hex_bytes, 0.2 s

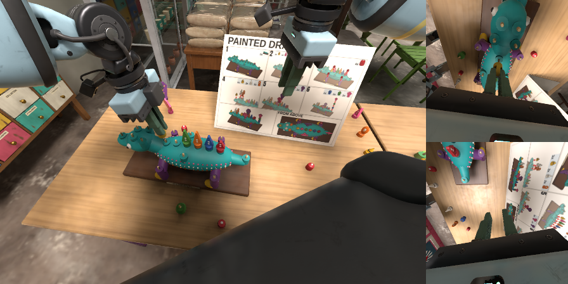R 170 230 338, 0 100 0, -4 0 100, 24. L -128 303 273, 20 98 -4, 17 0 99, 7. Base. Camera 471, 0 80 60, 100 0 0

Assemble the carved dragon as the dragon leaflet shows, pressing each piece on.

5538A57E68047F6987C7E7FE80385F8027FF809FFF800800800
